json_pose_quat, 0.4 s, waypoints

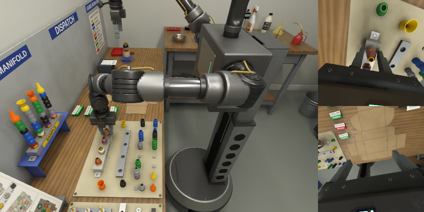R 556 -288 395, 0 0 -100, 0 -100 0, 110. L 604 136 46, 0 0 -100, -100 1 0, 36. Base. Camera 379 735 726, -4 -76 -65, -100 4 2
{"right": {"position": [0.556, -0.288, 0.395], "rotation": [0.000, 1.000, 0.000, -0.001], "gripper": 0.110}, "left": {"position": [0.604, 0.136, 0.046], "rotation": [0.001, 0.704, -0.710, -0.001], "gripper": 0.036}, "base": [0.000, 0.000, 0.000]}

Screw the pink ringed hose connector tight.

{"left": {"position": [0.603, 0.135, 0.046], "rotation": [0.002, 0.966, -0.260, -0.001]}}
